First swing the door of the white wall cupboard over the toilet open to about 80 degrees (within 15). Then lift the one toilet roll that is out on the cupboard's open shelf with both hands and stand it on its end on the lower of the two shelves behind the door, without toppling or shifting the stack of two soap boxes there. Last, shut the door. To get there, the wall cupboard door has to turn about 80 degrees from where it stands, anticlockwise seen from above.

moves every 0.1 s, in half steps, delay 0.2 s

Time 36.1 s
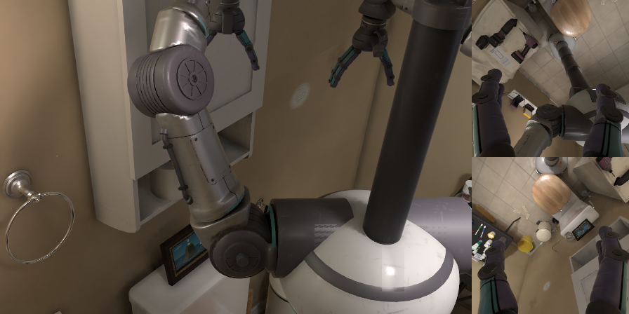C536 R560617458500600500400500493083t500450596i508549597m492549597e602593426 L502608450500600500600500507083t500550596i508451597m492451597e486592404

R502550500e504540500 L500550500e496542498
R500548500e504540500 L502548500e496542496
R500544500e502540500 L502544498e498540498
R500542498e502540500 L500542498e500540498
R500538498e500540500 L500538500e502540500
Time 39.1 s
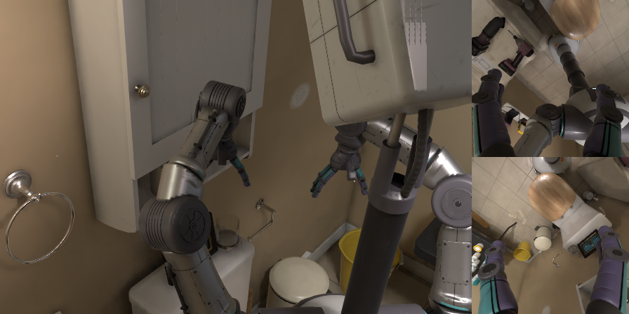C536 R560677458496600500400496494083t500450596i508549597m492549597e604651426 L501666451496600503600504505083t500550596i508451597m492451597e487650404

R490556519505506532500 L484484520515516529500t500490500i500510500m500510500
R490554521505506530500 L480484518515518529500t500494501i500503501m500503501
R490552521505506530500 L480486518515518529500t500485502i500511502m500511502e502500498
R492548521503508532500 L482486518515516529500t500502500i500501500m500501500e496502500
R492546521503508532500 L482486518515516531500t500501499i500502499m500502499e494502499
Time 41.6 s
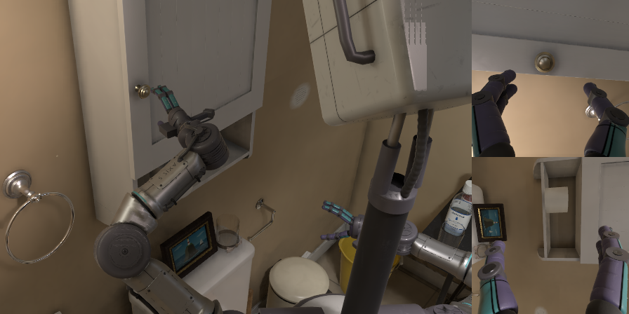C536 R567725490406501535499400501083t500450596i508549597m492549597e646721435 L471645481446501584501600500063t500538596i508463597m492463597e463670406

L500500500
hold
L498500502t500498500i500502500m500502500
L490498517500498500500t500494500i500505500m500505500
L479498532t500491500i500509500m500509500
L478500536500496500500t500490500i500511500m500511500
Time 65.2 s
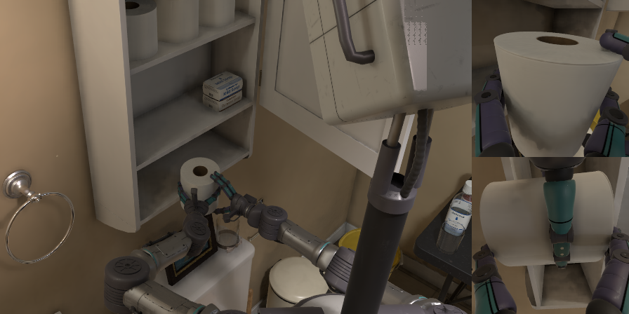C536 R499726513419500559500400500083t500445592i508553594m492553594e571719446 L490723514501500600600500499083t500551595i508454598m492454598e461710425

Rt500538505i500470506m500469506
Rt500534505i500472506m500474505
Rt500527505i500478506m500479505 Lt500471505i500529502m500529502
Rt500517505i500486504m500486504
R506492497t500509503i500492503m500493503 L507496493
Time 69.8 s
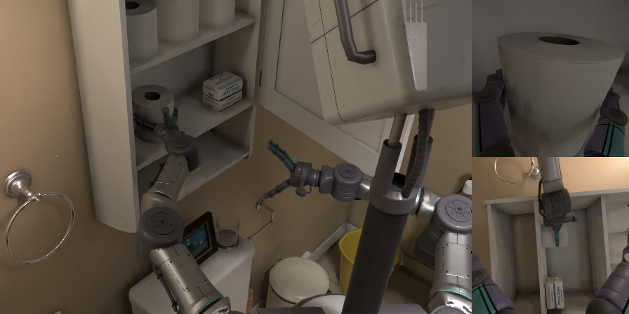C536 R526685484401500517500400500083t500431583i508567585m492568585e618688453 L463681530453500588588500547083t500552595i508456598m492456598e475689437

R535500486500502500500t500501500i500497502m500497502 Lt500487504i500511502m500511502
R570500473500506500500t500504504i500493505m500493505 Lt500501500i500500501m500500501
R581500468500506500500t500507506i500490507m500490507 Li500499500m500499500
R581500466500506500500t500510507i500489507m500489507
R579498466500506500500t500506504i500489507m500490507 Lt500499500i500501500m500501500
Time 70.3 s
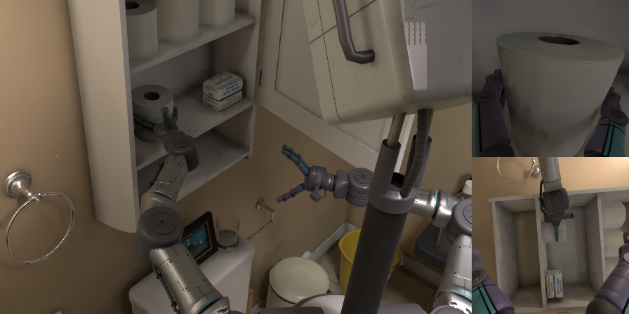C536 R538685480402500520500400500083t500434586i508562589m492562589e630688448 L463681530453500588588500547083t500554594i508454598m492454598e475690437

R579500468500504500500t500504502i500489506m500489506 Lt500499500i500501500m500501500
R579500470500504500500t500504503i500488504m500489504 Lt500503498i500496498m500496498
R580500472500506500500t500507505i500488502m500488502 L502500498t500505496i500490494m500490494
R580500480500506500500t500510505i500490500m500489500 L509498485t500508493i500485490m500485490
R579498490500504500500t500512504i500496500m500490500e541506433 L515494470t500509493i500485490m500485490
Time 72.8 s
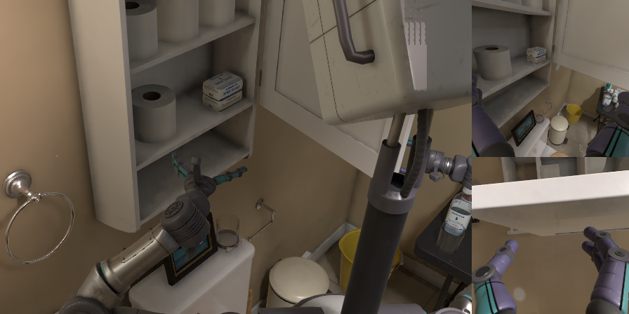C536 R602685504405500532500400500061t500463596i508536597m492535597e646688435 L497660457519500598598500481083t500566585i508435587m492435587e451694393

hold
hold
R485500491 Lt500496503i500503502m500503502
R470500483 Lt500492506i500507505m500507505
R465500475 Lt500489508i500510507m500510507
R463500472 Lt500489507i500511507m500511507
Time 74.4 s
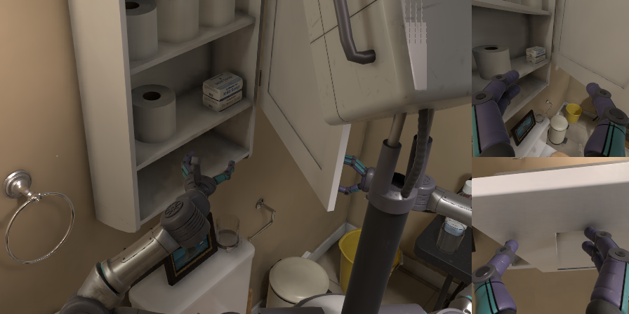C536 R558685483405500530500400500061t500463596i508536597m492535597e644686437 L497660457519500598598500481057t500538596i508469597m492470597e451694393

R402500490 Lt500492500i500505500m500505500
R401498496500498500500 Lt500492500i500505500m500505500
R402498502 Lt500492500
R404500506 L504500502500496500500t500491500
R408500509500498500500 L526504513500484500500t500493499i500507499m500507499
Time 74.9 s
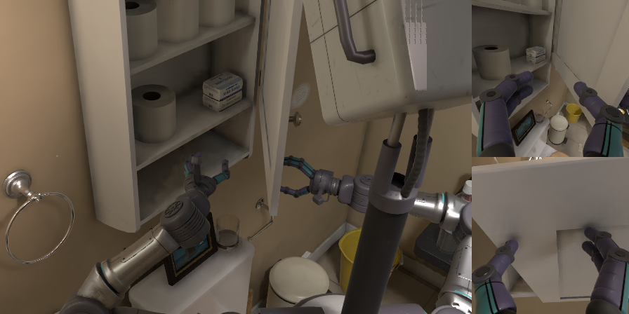C536 R528685481404500529500400500061t500463596i508536597m492535597e624687450 L497660457519500598598500481033t500525597i508480597m492480597e451694393

R413500515 L547510525500472500500t500499499i500501500m500501500
R423500518 L555510530500466500500t500497499i500501500m500501500e540424574
R434500519 L549508531500464500500t500499500i500498500m500497500
R445498516 L513506545502462500500i500498500m500498500
R463498510500498500500 L472502561502462500500
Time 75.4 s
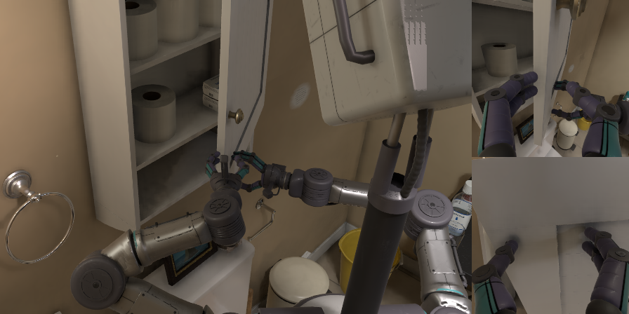C536 R508685485404500528500400500061t500463596i508536597m492535597e601687455 L508662464494501600600500506025t500520596i508483597m492483597e459678408

R500504500 L448500562500464500500
R539512488 L439500554500464500500
R556514480500498500500 L436498545500464500500
R558512478 L431498537500466500500
R556512478500498500500 L429500533500474500500
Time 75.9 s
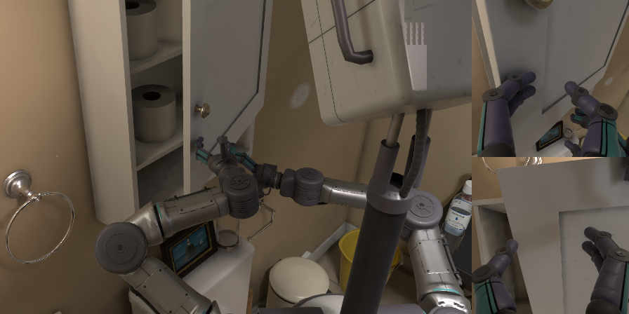C536 R510687484404500526500400500061t500463596i508536597m492535597e604689455 L494663479459500591591500541026t500519596i508482596m492482596e463676415

R554514480 L433500533500484500500
R554512480500498500500 L437500531500488500500
R556512480 L441500530500490502500
R556514480500498500500 L447498530
R552512481 L453500527500498500500
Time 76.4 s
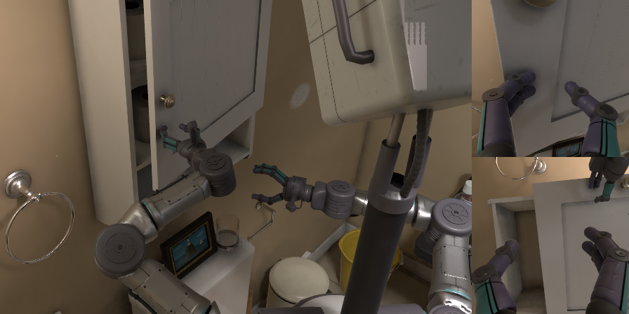C536 R526691478403500525500400501061t500463596i508536597m492535597e621692453 L475663488444500583583500556026t500519596i508481596m492481596e461679415

R531506487500498500500 L464500522
R510502495 L476498517
L483500512
L489500507
L494500503
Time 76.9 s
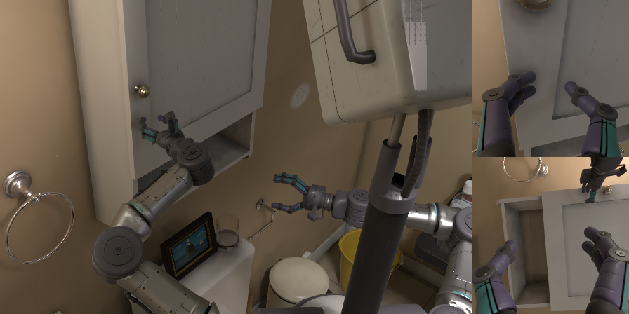C536 R533693476403500524500400501061t500463596i508536597m492535597e628694450 L466663494444500583583500556027t500519596i508481596m492481597e461681415

hold
hold
L514498480t500502500i500498500m500498500
L528498461t500506500i500494500m500494500
L535498448t500509500i500491500m500491500e490504485
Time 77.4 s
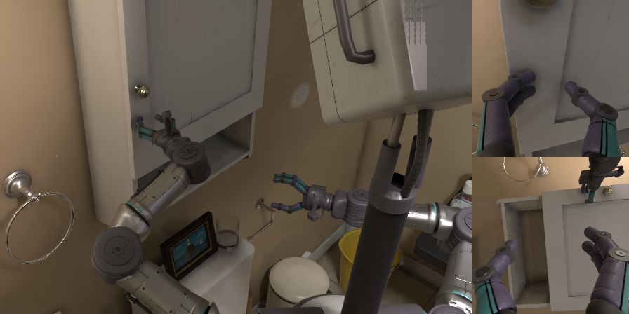C536 R533693476403500524500400501061t500463596i508536597m492535597e628694450 L467663493444500583583500556027t500519596i508481596m492481597e460681415

L538500442t500511500i500489500m500489500e493504487
L535500446t500512500i500488500m500488500
L530500457t500512500i500488500m500488500
L517500474t500509500i500491500m500490500
Li500494500m500494500
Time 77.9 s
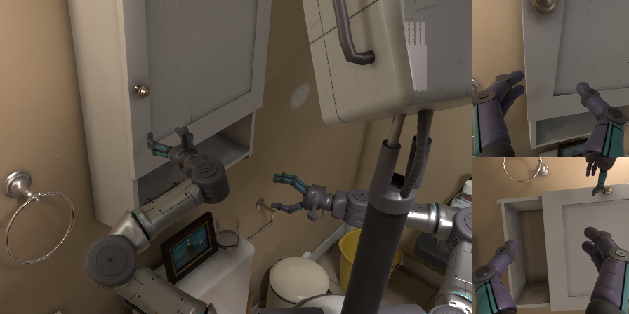C536 R533692476403500524500400501061t500463596i508536597m492535597e628694450 L477663479444500583583500556060t500536596i508465597m492465597e459681411

hold
L500498500
Lt500501500
hold
hold
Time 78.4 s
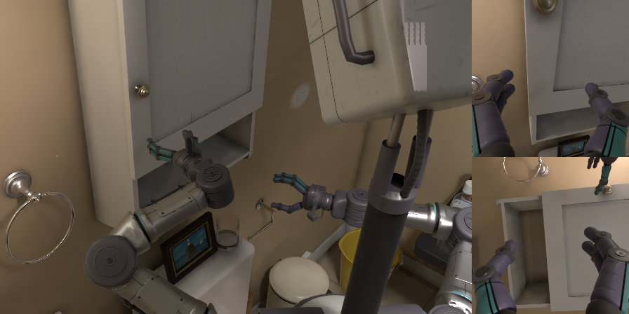C536 R533693476403500524500400501061t500463596i508536597m492535597e628694450 L477663478444500583583500556067t500539596i508461597m492461597e459681411

hold
hold
hold
hold
hold
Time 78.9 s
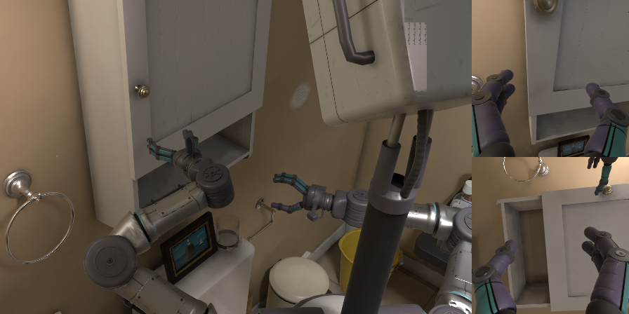C536 R533693476403500524500400501061t500463596i508536597m492535597e628694450 L477663478444500583583500556068t500540596i508461597m492461597e459680411

done
